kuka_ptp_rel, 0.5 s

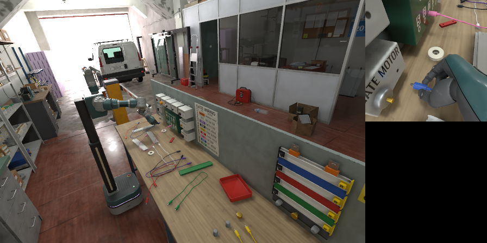R joints 83 18 -121 96 -134 93 16, 565 -84 915, 59 6 -81, 0 -100 -7, 1, tips 15 36 124, 15 61 125, 6 45 64, -10 41 57, -22 41 51. Torso joints 798. Base. Camera -2 -1808 1763, 41 80 -44, 86 -50 -11

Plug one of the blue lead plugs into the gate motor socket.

PTP_REL {A1 3.06, A2 7.63, A3 2.00, A4 14.04, A5 0.04, A6 0.68, A7 4.57}
GRIP(0.0)
SET_thumb({thumb_x 0.4, thumb_y 6.4, thumb_z -2.5})
SET_index({index_x 1.2, index_y -5.9, index_z -2.6})
SET_ring({ring_x 0.4, ring_y 1.6, ring_z -0.8})
